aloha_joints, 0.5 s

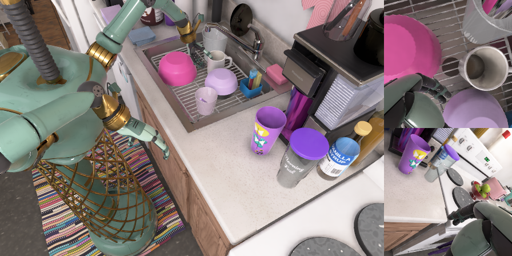R joints 150 31 69 127 100 71 -90, 338 -70 1143, 0 0 -100, 100 0 0, 81, tips 13 -10 103, 18 89 104, 3 90 105. L joints 148 36 -52 93 -135 37 -109, 347 486 1008, 84 -15 -52, 48 -20 85, 57, tips 13 -5 104, 17 -74 105, 4 -74 105. Torso joints 745. Camera 555 -393 1704, -18 59 -79, 96 29 0
[2.586, 0.622, -0.907, 1.622, -2.354, 0.650, -1.907, 0.70, 0.013, -0.005, 0.104, 0.017, -0.074, 0.105, 0.004, -0.074, 0.105, 2.611, 0.546, 1.196, 2.213, 1.752, 1.246, -1.567, 1.00, 0.013, -0.010, 0.103, 0.018, 0.089, 0.104, 0.003, 0.090, 0.105, 0.745]

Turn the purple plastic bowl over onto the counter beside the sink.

[2.403, 0.690, -0.753, 1.484, -2.323, 0.610, -1.868, 0.70, 0.012, -0.004, 0.104, 0.018, -0.074, 0.105, 0.004, -0.073, 0.105, 2.612, 0.549, 1.196, 2.216, 1.751, 1.246, -1.567, 1.00, 0.013, -0.010, 0.103, 0.018, 0.089, 0.104, 0.003, 0.090, 0.105, 0.745]
